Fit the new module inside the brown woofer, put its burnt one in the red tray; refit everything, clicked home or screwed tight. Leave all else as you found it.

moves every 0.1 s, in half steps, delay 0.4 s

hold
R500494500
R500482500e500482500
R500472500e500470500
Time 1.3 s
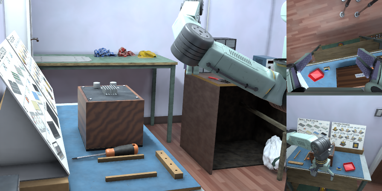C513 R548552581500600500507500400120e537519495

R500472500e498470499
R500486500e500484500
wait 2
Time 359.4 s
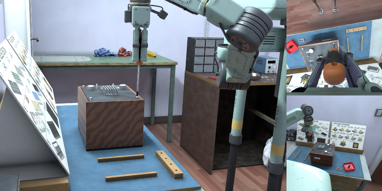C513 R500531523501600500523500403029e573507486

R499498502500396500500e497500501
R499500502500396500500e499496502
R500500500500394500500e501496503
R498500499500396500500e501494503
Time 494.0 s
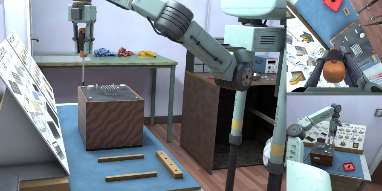C513 R450531554501600499596499471029e525503518

R500502500500590500500
R500502500500592500500
R500502500500590500500
R500502500500584500500
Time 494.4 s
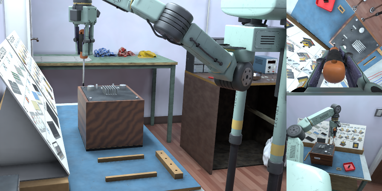C513 R450532554500600500581500442029e525505516

R500502500500554500500
hold
hold
R500502500500500500500
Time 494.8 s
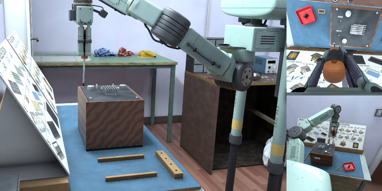C513 R451532554500600499520499402029e522509515

R500500500500498500500
R500496500500490500500
R500492500500476500500
R500492500500444500500
R498494499500414500500
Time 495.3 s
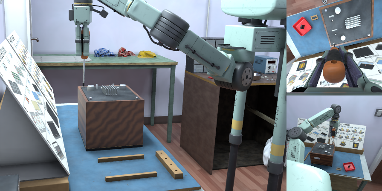C513 R451532554500600499504499400029e522510515

R498498499500400500500e512478506
R500500500500396500500
R500498500499396502500
R498498499500396500500
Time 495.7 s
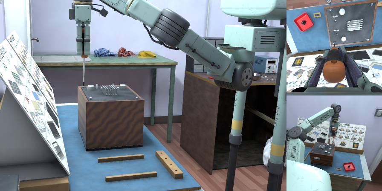C513 R451531554500600499525499403029e523509516

R499500497500396500500
R499500497500402500500
R501504498500424500500e506496497
R500510500500454500500e497512492
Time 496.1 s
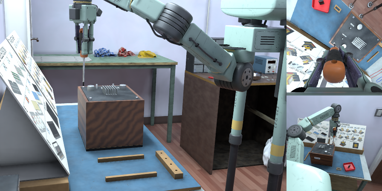C513 R450531554500600499585499447029e525504517

R499508502500512500500e491520491
R500502500500562500500
R502502501500588500500
R502502501500592500500
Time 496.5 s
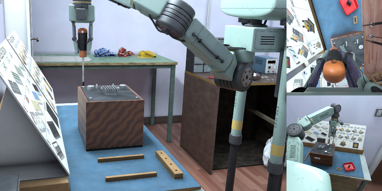C513 R450531554501600500599499513029e526502518

R499502502500592500500
R499502502500590500500e496506500
R500502500500590500500
R500502500500584500500
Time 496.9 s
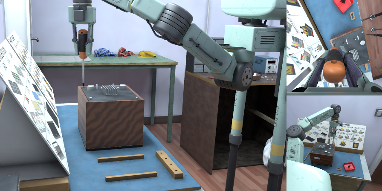C513 R450532554500600500596500473029e524506516

R500502500500554500500
hold
R500502500500504500500
hold
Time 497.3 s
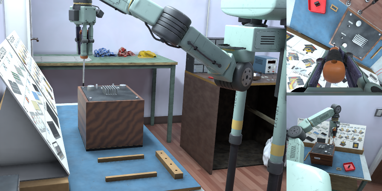C513 R451532554500600499565499424029e523508516

hold
R500502500500530500500
R500502500500560500500
R500502500500576500500
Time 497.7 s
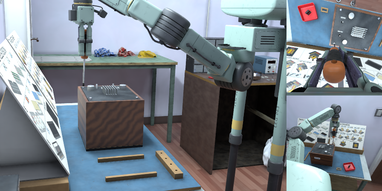C513 R451532554500600499545499411029e523509516

R500502500500578500500
R500502500500578500500
R500502500500570500500e501504498
R500502500500546500500
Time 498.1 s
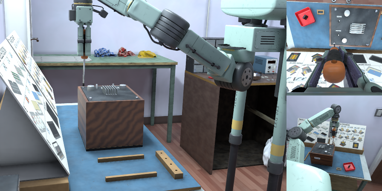C513 R451532554500600499526499403029e522510516

hold
R500502500500506500500
hold
hold
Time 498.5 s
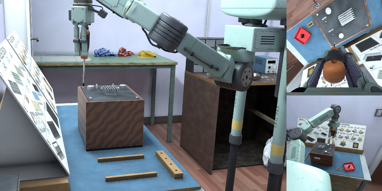C513 R451532554500600500472500404029e521512515

R499500502500492500500
R499498502500484500500
R500490500500486500500
R500484500499492502500
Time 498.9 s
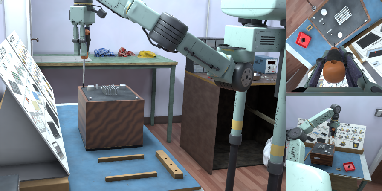C513 R451532554500600500465500406029e521512515

R500480500499476502500
R500482500500452500500e506478510
R498486499501424498500
R499488497502402501500
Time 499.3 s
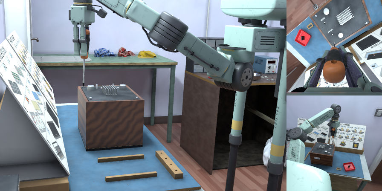C513 R451531554500600500472500404029e521511516

R501492494500390500500
R502496488500388500500
R502500483500390500500
R503500477500390500500
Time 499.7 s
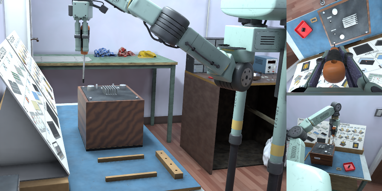C513 R451528554500600500505500400029e522507518

R506498471500392500500
R506500467500392500500
R508500463500390500500
R509500460500388500500
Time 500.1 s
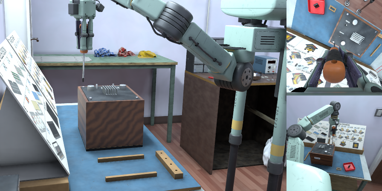C513 R451527552500600500576500435029e525503518

R510498458499390502500e521494481
R511498456500390500500e518502478
R512500455500390500500e518502478
R515500454500392500500e522500480
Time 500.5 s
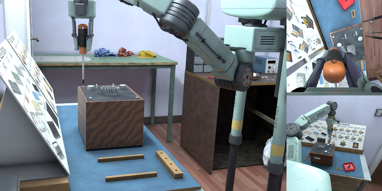C513 R452527545500600500599499511029e530500515

R517500455498390499500e523500482
R517498455500390500500e523500482
R517500455500388500500e524500481
R518500457500388500500e523500482
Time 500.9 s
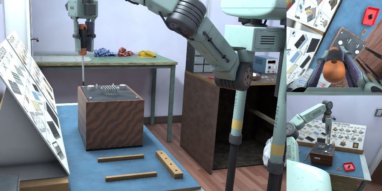C513 R454527536500600500561500579029e534499511

R518500462500392500500e519498485
R517498464500392500500e521498486
R517498468500392500500e518500487
R516500470500390500500e515500488
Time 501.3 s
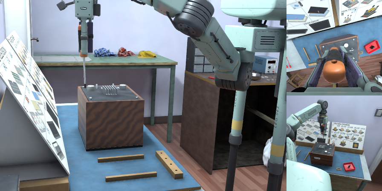C513 R457527526500600500484500599029e539500506

R514500473499390497500e514500491
R511500479501392498500e510500494
R508500484500392500500e510500494
R506500488500388500500e509500496
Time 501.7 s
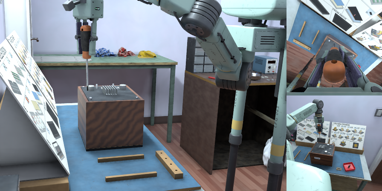C513 R461527518499600500418499557029e544499503

R503500495498388499500e503500499
R501502498498398499500e500500500
R500500500500436500500
R500500500500476500500
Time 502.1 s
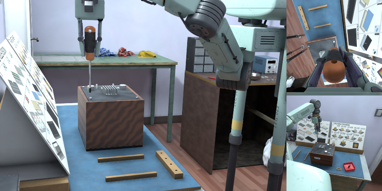C513 R463527512500600500405500469029e547499501

hold
hold
R498508499500484500500
R498516499500472500500
